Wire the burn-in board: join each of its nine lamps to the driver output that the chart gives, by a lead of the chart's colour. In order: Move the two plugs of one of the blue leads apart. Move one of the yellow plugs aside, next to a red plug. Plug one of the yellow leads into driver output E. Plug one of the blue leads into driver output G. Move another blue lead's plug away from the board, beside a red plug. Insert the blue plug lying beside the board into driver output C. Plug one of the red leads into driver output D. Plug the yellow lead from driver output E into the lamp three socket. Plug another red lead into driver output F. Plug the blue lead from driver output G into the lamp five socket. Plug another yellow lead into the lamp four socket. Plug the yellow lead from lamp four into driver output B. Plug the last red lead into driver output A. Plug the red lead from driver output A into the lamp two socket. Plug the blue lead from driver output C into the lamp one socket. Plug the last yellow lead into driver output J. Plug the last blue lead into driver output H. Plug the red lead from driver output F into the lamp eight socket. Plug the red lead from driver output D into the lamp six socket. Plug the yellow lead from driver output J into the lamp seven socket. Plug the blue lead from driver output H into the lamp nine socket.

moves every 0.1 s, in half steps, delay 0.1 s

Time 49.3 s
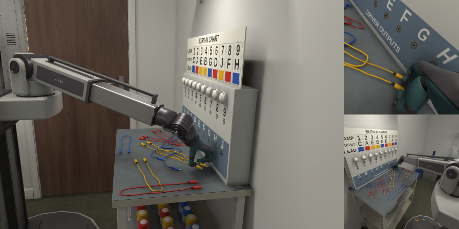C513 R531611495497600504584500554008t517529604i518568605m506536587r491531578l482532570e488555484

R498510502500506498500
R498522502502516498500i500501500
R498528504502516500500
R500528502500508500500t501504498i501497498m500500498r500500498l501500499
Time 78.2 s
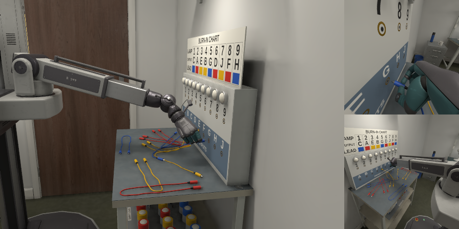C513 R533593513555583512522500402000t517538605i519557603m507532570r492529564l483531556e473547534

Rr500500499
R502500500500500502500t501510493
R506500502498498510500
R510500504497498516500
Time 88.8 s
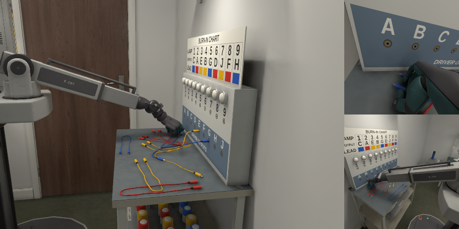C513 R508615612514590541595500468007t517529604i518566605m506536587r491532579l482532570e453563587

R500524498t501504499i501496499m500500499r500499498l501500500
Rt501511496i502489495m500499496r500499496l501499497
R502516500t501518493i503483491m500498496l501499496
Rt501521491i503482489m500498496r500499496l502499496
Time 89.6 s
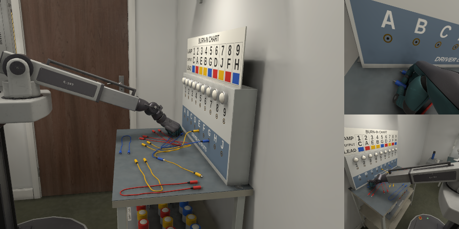C513 R507617612514590542595500468000t520535602i520556600m507533580r492530573l484531564e452565587

Rt497498501i498504502m500499496r500499496l500499496
Rm500500497r500499496l500501499
Ri499503502m500501501r500501499l500501503
Rt498498502m500502504r500501502l500501506
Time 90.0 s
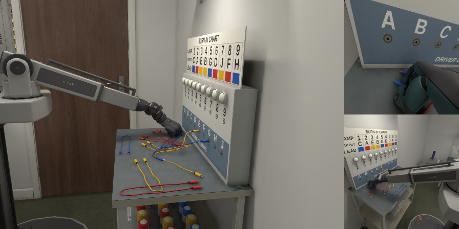C513 R507617612514590542595500468000t520535601i519558602m507532575r492529569l483530559e453565587

Rm500502506r500501504l500501507
Rm500502506r500501504l500501506
Rt498501502i499502502
Rt498504501i500499501m500500499r500500498l500500501
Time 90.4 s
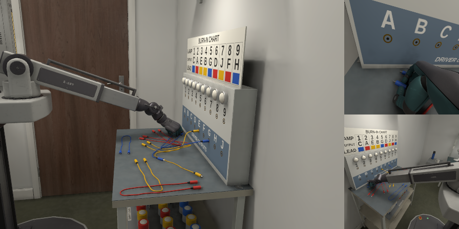C513 R507617612514590542595500467000t520535601i519558602m507534581r492530574l483531565e453565587

R502514498t499506499i501497499m500499496r500499496l501500497
R504514498i501496499
Rt499507498i501494498m500499496r500499496l501500496
R504512500m500499496r500499496l501500496
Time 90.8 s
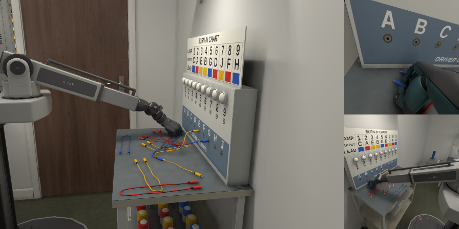C513 R507617612514590542595500468000t520537601i520559602m507534579r492530572l483531563e452565587

hold
Rt498506498m500499496r500499496l500500497
Rm500499496r500499496l500500497
R496496500500498500500t499511495i502489495r500500496l500500499
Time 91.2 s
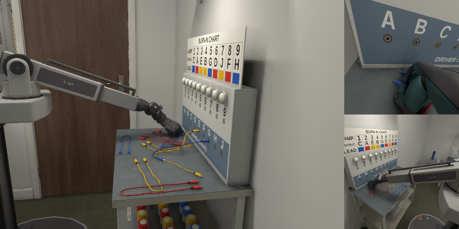C513 R507617612514590542595500468000t520537602i520559602m507533574r492529567l483531559e452565587

R486488500500492500500t500516492i503485491m500500498
R464482501500486500500t500517490i501484490m500500498r500501498
R440478502500478500500t502515491i499488493m500500498r500500497l501500500
R420480505500472500500t503511494i501492496m500500498l500500499
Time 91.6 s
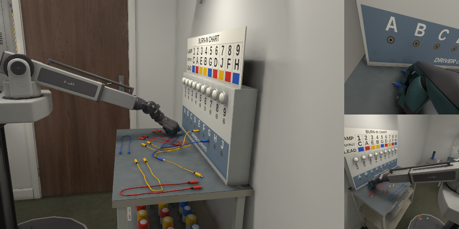C513 R502615613511590542597500474000t517538604i520557603m507533571r492529565l483531557e449563585

R410488505500468502500t503512493i501491495
R404494505500466502500t503514491i501489493
R402498505500464502500t503515489i502487491l501500501
R402502505500464502500t503517487i503486490
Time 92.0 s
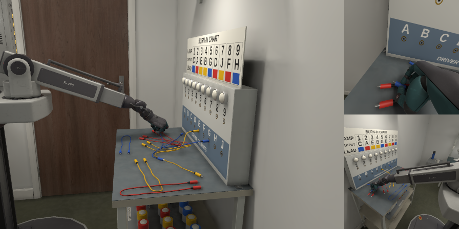C513 R482612614501590543600500497000t518538604i520557604m507533570r493529563l483531556e435559579

R404506505502466502500t503519486i502485489
R414510505502468502500t504520485i504484488
R428516504500474502500
R448518504500480502500
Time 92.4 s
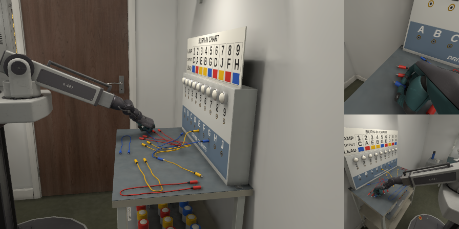C513 R462614615491590543598500520000t519538605i519557603m507532570r493529563l483531556e422559574

R468522503500488502500
R486518500500494500500t502518486i503486490
R494512500500496502500t502515489i503489493
R496512500500498502500t502517488i503487492
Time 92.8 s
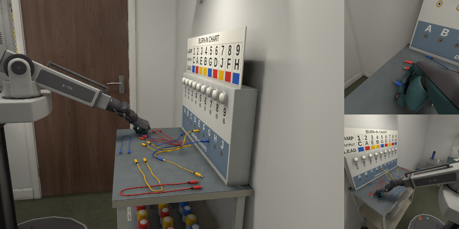C513 R457616615489590542596499528000t519539604i519557602m507532570r493529563l483531556e417561573

Rt502518487i503485491
R498510500t502518486
R502500500500500500500i503484491
hold
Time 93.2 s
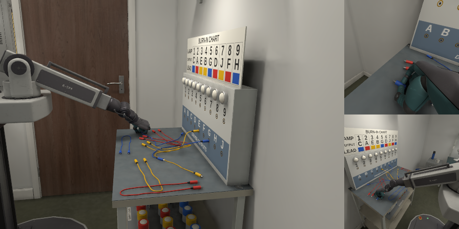C513 R456616615488590542596500528000t519539603i520558602m507532570r493529563l483531556e417562573

Ri503484490
hold
hold
R502500500
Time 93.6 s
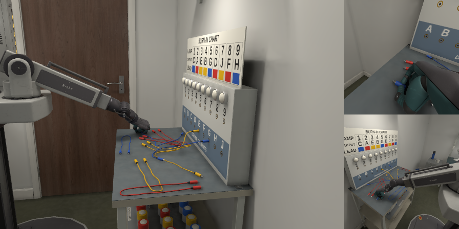C513 R456616616488590542596499528000t519539604i519557603m507532570r493529563l483531556e417561573

hold
Rt503519485
hold
Rt502515489i502488493
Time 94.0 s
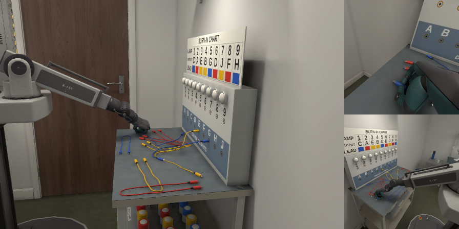C513 R456616616488590542596500528000t519539604i519557603m507532570r493529563l483531556e417561573

Rt501505497i501496498r500500499
Rt500499500i499500500r500500499l500500499
Ri499501500r499500500l499500500
R502502498t500499500r499500500l500500501
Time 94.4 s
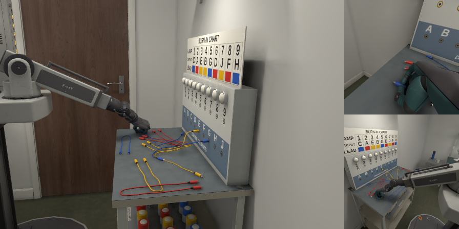C513 R456616616488590542596499528000t519538604i519558603m507532570r493528563l483531556e417561573

Rt500499500i500502500r500500501l501500501
Rt500496501i499503501r501500500l501500500
Rt499492500i498507501m500500505r500500503l500500502
Rt499492500i498509502m500501511r500499505l500500509
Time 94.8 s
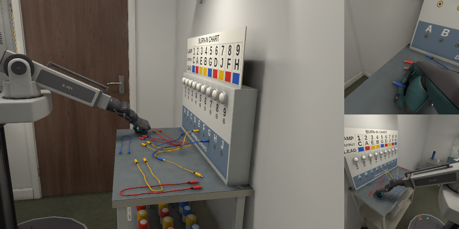C513 R456616615488590542596500528000t519535605i519561604m507532570r493528564l483531556e417561573

Rt499496499i499505501m500501507r499501509l500500506
Rm500500507r499501506l500501508
Ri500499500m500501505r499501504
Rm500501505r500501503l500501504
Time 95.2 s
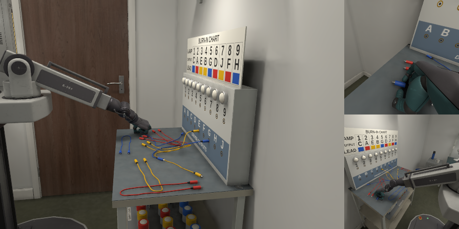C513 R456616615488590542596500528006t518529604i518567605m507533580r492529573l482531565e417561573

Rr500501503
Rm499501503l500501502
Rr500501502l500501502
Rm500501502l500501502
Rm500502502l500500502
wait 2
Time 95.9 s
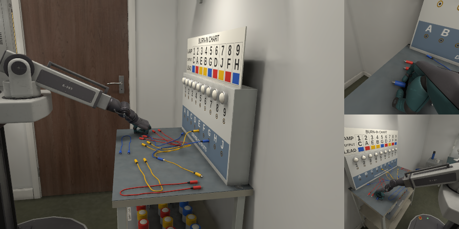C513 R456616616488590542596500528007t518529604i518567605m506535586r492531578l482532569e417561573

Rl500500501
hold
R502498500
R504486498500502502500
R510470498500508502500
R538464493500524502500
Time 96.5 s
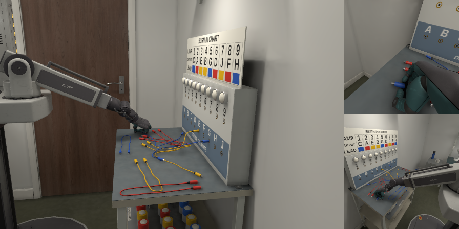C513 R457614615488590542596500527007t518529604i518567605m506536586r492531578l482532570e417560573

R568470488500542500500
R591482483500556500500
R605494483500566500500
R614500484500570500500
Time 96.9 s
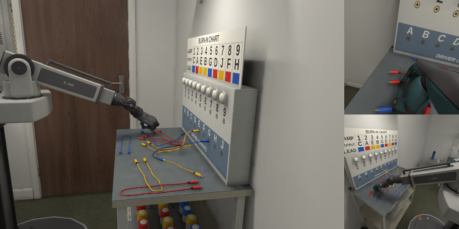C513 R472609613501590544600501495007t518529604i518567605m506536586r492531578l482532570e422555576

R616502484498570498500
R618504484498568498500
R616508486498562498500
R604514495498548498500
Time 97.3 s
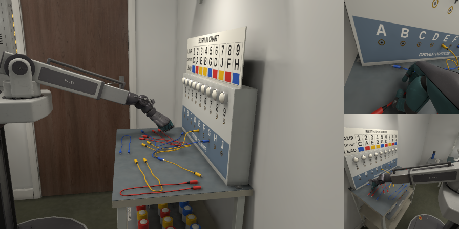C513 R497610609521590538586502449007t518529604i518567605m506536586r492531578l482532570e438557588

R590518501498530498500
R572520504500516498500
R554520504
R528512503500502500500
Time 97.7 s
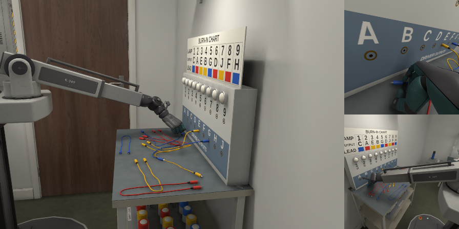C513 R514613610528590533574501433007t518529604i518567605m506536586r492531578l482532570e456560597

R510504502
hold
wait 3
R500502500
hold
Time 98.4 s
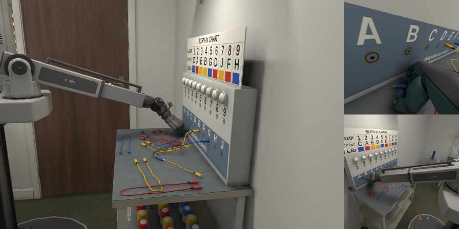C513 R517614610529590532574501433007t518529604i518567605m506536586r492531578l482532570e459562598

R500500500
hold
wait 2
R502504496
R502508494498500498500
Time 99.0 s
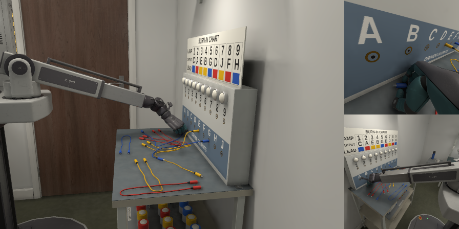C513 R516614610529590532574501433007t518529604i518567605m506536586r492531578l482532570e459562598

R502516494
R502522496
R502524498
R502524500t500501501i500499501
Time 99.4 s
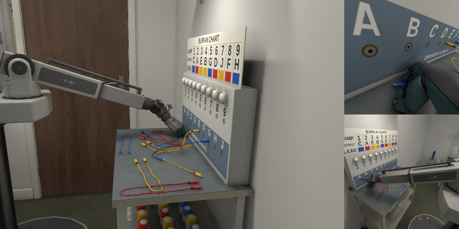C513 R517617609530590532574499433007t518529603i518566604m506536586r492531578l482532570e459565598

R502520500t500502500i500498500
R502516500t500506499i501494499m500499496r500499497l501500498
Rt500510497i501490497m500498496r500499496l501499496
R502514500t500512496i501488495m500498496r500499496l502499496
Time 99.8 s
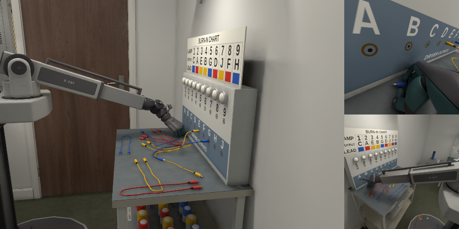C513 R517617609530590531574499433004t519531602i519564603m506536585r492530577l482532569e459565598

Rt500512496i502489495m500498496r500499496l502499496
Rt499509498i501494498m500498496r500499496l502500496
Rm500499496r500499496l501499496
Rt499507499i500496499m500499496r500499496l500499496
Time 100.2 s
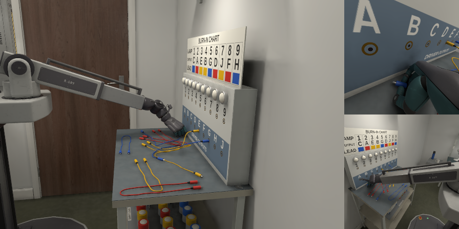C513 R516617609529590532574500433000t519535601i519559602m506533580r492530573l484531563e459565598

Rt499505500i500497500m500499496r500499496l500499496
Rt498503500i500498500m500499496r500499496
Rt498502500i500498500m500500497r500499496l500501499
Rt498501501i500499501r500500497l500501501
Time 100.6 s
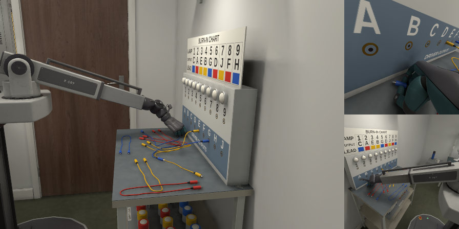C513 R516617610529590532574500433000t519536602i519560603m507532575r492528569l484530559e459565598

Rm500501502r500501499l500501503
R504514498t498500501m500501504r500501502l500501505
Ri500500501m500502505r500501503l500500506
Rt498503500i500497500m500501504r500501503l500500505
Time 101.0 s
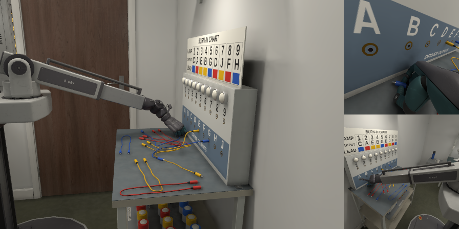C513 R516617610529590532574500433000t519536602i519560603m507533576r492529569l483531561e459565598

Rt499506498i501495498m500500501r500501499l500500501
Rt499507497i501493497m500499496r500500496l501500498
R504512498r500499496l501500497
Rm500499496r500499496l501500496
